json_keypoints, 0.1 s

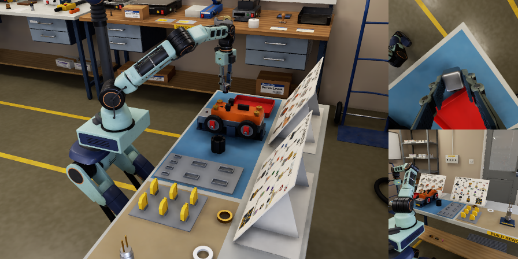R 373 496 84, 0 0 -100, 39 92 0, 37. Base. Camera 883 -1155 848, -33 79 -51, 93 37 -3
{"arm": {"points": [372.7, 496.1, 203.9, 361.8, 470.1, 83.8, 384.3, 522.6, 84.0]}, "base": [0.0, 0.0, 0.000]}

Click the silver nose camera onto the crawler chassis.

{"arm": {"points": [376.0, 445.6, 219.0, 357.3, 430.0, 99.2, 393.3, 461.0, 98.9]}, "base": [0.1, 0.0, 0.000]}
